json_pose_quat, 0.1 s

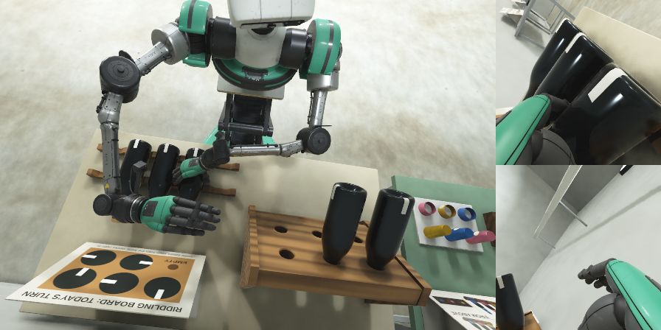R 645 -85 389, 9 93 -37, 6 36 93, 96, tips 15 -11 123, 21 104 125, 4 105 126, -13 105 122, -27 100 104. L 444 -186 54, 26 -1 -97, 2 100 0, 96, tips 15 11 123, 21 -106 124, 4 -104 126, -12 -106 122, -28 -102 104. Base. Camera 750 -36 950, -40 6 -92, -8 99 10
{"right": {"position": [0.645, -0.085, 0.389], "rotation": [0.020, 0.053, 0.825, 0.563], "gripper": 0.096, "thumb": [0.015, -0.011, 0.123], "index": [0.021, 0.104, 0.125], "middle": [0.004, 0.105, 0.126], "ring": [-0.013, 0.105, 0.122], "little": [-0.027, 0.100, 0.104]}, "left": {"position": [0.444, -0.186, 0.054], "rotation": [0.130, 0.011, 0.991, -0.002], "gripper": 0.096, "thumb": [0.015, 0.011, 0.123], "index": [0.021, -0.106, 0.124], "middle": [0.004, -0.104, 0.126], "ring": [-0.012, -0.106, 0.122], "little": [-0.028, -0.102, 0.104]}, "base": [0.000, 0.000, 0.000]}

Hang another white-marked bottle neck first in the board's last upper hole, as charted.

{"right": {"position": [0.645, -0.085, 0.388], "thumb": [0.015, -0.011, 0.124], "little": [-0.028, 0.103, 0.103]}, "left": {"position": [0.444, -0.186, 0.052], "rotation": [0.130, 0.012, 0.991, -0.001], "index": [0.021, -0.104, 0.125], "middle": [0.004, -0.105, 0.126], "ring": [-0.013, -0.105, 0.122], "little": [-0.028, -0.103, 0.103]}}
